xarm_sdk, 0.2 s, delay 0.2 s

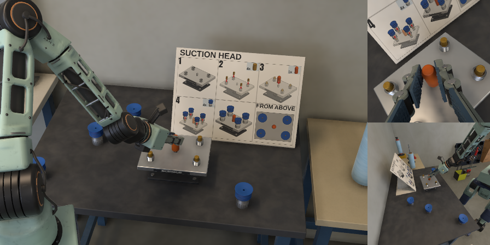R 356 -415 956, 46 -60 -66, -79 -62 1, 22. Base. Camera -705 -160 1930, 74 -20 -64, -26 -97 0
arm.set_servo_cartesian([355.7, -415.2, 955.8, 179.1, -49.0, -51.1])
arm.set_gripper_position(138)
base.move(0.0, 0.0, 0.0)

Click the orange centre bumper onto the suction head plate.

arm.set_servo_cartesian([355.2, -415.2, 945.5, 179.0, -48.9, -51.1])
arm.set_gripper_position(1)
